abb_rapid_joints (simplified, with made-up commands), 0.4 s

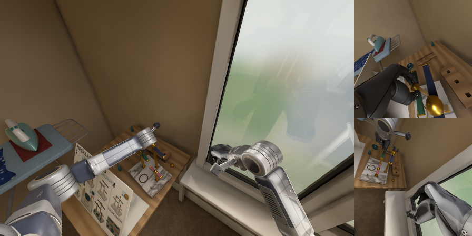R joints 42 34 -57 124 31 -100 13, 423 -121 1053, 0 0 -100, 91 42 0, 11, tips 15 29 124, 15 65 125, 6 43 74, -10 40 66, -22 39 60. L joints 37 59 -87 82 21 -95 110, 563 242 932, 11 -5 -99, -44 -90 0, 19, tips 16 -30 124, 23 -64 125, 7 -64 125, -9 -40 59, -21 -39 53. Torso joints 671. Base. Head 4 39. Camera 119 7 1543, 77 6 -63, 7 -100 0
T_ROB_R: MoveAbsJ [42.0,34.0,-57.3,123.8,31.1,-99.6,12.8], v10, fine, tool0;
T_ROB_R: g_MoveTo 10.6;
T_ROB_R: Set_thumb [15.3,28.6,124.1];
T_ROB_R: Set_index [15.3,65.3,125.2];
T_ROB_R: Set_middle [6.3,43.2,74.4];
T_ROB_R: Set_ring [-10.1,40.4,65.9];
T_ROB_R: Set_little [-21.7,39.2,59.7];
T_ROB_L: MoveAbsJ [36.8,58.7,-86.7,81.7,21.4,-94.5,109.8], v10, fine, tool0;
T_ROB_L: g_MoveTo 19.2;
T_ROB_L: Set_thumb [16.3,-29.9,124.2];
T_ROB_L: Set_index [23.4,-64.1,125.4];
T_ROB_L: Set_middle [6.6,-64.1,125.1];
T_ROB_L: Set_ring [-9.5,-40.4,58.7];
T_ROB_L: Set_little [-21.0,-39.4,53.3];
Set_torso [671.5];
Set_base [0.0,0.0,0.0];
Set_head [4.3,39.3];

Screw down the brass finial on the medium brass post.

T_ROB_R: MoveAbsJ [42.1,33.8,-57.5,123.7,30.9,-99.4,12.7], v10, fine, tool0;
T_ROB_R: Set_thumb [15.4,28.8,124.2];
T_ROB_R: Set_index [15.6,64.6,125.1];
T_ROB_R: Set_middle [6.1,43.4,73.8];
T_ROB_R: Set_little [-21.0,39.3,59.1];
T_ROB_L: MoveAbsJ [55.3,64.1,-98.0,90.6,31.9,-60.2,70.7], v200, fine, tool0;
T_ROB_L: g_MoveTo 4.0;
T_ROB_L: Set_thumb [16.2,-46.0,119.2];
T_ROB_L: Set_index [22.3,-56.0,122.3];
T_ROB_L: Set_middle [6.3,-56.0,122.1];
T_ROB_L: Set_ring [-10.4,-41.9,56.7];
T_ROB_L: Set_little [-20.6,-40.1,52.3];
Set_torso [672.7];
